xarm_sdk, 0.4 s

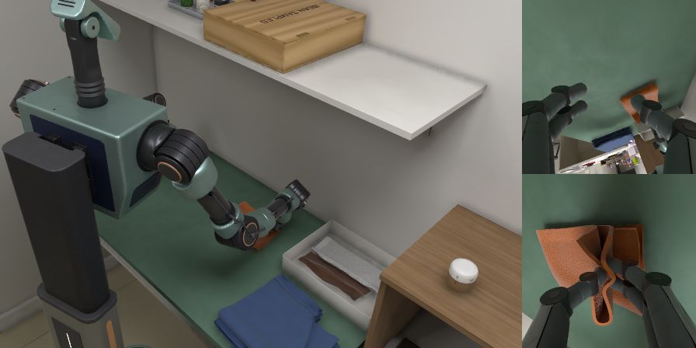R 541 -238 57, 14 47 -87, -26 -83 -49, 0, tips 0 -10 146, 12 5 147, -12 6 147. L 584 187 152, -11 -50 -86, 73 -62 27, 51, tips 0 34 145, 12 -33 147, -12 -34 147. Base. Camera -685 -837 1243, 72 38 -58, 49 -87 4
right.set_servo_cartesian([541.1, -238.0, 56.6, -150.5, 0.4, -17.3])
right.set_gripper_position(0)
right.move_thumb(0.0, -9.7, 146.3)
right.move_index(11.5, 5.2, 147.4)
right.move_middle(-11.5, 5.7, 147.1)
left.set_servo_cartesian([584.3, 186.8, 151.9, 162.2, 25.7, 41.7])
left.set_gripper_position(342)
left.move_thumb(0.0, 34.3, 145.1)
left.move_index(11.5, -33.4, 146.6)
left.move_middle(-11.5, -33.5, 146.7)
base.move(0.0, 0.0, 0.0)

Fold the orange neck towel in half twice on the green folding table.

right.set_servo_cartesian([540.6, -240.7, 47.9, -150.2, 0.1, -17.2])
right.move_thumb(0.0, 10.9, 135.8)
right.move_index(11.5, -10.6, 139.4)
right.move_middle(-11.5, -9.2, 139.9)
left.set_servo_cartesian([584.4, 186.9, 151.8, 162.2, 25.7, 41.7])
left.set_gripper_position(344)
left.move_thumb(0.0, 34.4, 145.1)
left.move_index(11.5, -33.3, 146.6)
left.move_middle(-11.5, -33.6, 146.7)
base.move(0.0, 0.1, 0.0)
